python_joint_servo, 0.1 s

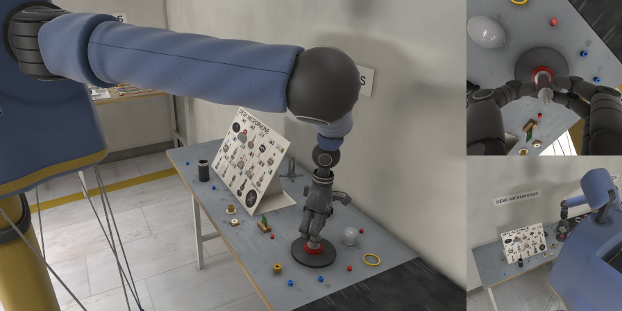R joints 87 62 -116 101 -66 -5 -76, 638 -504 72, -8 -2 -100, -91 -41 8, 25, tips 0 -25 159, 15 22 160, -15 23 160. Torso joints 865. Base. Camera -54 -1106 797, 50 74 -45, 82 -57 -3
arm.servo_j([1.518, 1.078, -2.031, 1.759, -1.157, -0.091, -1.326])
arm.gripper.move(0.025)
arm.move_thumb(0.000, -0.025, 0.159)
arm.move_index(0.015, 0.022, 0.160)
arm.move_middle(-0.015, 0.023, 0.160)
torso.move(0.865)
base.move(0.000, 0.000, 0.000)

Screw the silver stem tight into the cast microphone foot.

arm.servo_j([1.540, 1.071, -2.064, 1.783, -1.146, -0.132, -1.753])
arm.move_index(0.015, 0.023, 0.160)
arm.move_middle(-0.015, 0.022, 0.161)
